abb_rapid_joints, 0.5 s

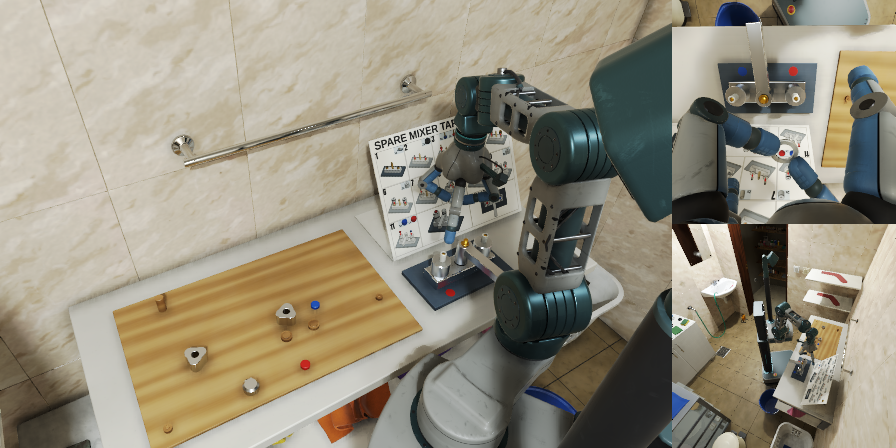R joints 109 -58 3 109 -1 69 -62, 218 -407 213, 0 1 -100, 98 22 0, 19, tips 0 -18 127, 102 0 154, 0 20 128, -102 0 154. Torso joints 594. Base. Camera 55 463 916, 34 -66 -67, -88 -47 2
MoveAbsJ [108.7,-58.5,2.8,108.8,-0.9,68.5,-62.2], vmax, fine, tool0;
g_MoveTo 19.3;
Set_thumb [0.0,-18.4,127.4];
Set_index [101.9,0.0,153.6];
Set_middle [0.0,19.9,127.7];
Set_ring [-102.2,0.0,153.8];
Set_torso [594.5];
Set_base [0.0,0.0,0.0];

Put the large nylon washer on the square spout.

MoveAbsJ [112.5,-56.5,10.5,117.4,0.0,52.2,-68.7], vmax, fine, tool0;
g_MoveTo 4.1;
Set_thumb [0.0,-16.4,125.7];
Set_index [101.6,0.0,153.7];
Set_middle [0.0,15.9,124.7];
Set_ring [-102.1,0.0,153.8];
